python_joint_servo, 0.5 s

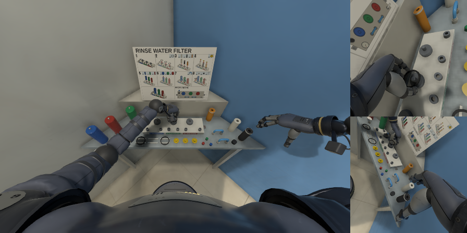R joints -35 55 47 123 88 -78 -31, 345 -417 283, 0 0 -100, 79 62 0, 96, tips 15 -12 123, 21 106 124, 4 106 125, -13 107 122, -28 104 102. L joints 32 11 -42 78 35 -59 -11, 567 12 84, -1 0 -100, -69 72 1, 32, tips 15 -14 125, 15 -78 126, 6 -44 72, -10 -41 64, -21 -40 58. Torso joints 886. Base. Head 0 55. Camera 122 0 737, 57 0 -82, 0 -100 0
right.servo_j([-0.618, 0.952, 0.818, 2.146, 1.531, -1.356, -0.550])
right.gripper.move(0.096)
right.move_thumb(0.015, -0.012, 0.123)
right.move_index(0.021, 0.106, 0.124)
right.move_middle(0.004, 0.106, 0.125)
right.move_ring(-0.013, 0.107, 0.122)
right.move_little(-0.028, 0.104, 0.102)
left.servo_j([0.552, 0.196, -0.732, 1.358, 0.611, -1.038, -0.188])
left.gripper.move(0.032)
left.move_thumb(0.015, -0.014, 0.125)
left.move_index(0.015, -0.078, 0.126)
left.move_middle(0.006, -0.044, 0.072)
left.move_ring(-0.010, -0.041, 0.064)
left.move_little(-0.021, -0.040, 0.058)
torso.move(0.886)
base.move(0.000, 0.000, 0.000)
head.move(-0.001, 0.960)

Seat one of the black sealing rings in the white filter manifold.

right.servo_j([-0.619, 0.951, 0.818, 2.145, 1.531, -1.356, -0.551])
left.servo_j([0.537, 0.186, -0.738, 1.302, 0.610, -0.979, -0.216])
left.gripper.move(0.037)
left.move_thumb(0.015, -0.010, 0.125)
left.move_index(0.015, -0.082, 0.126)
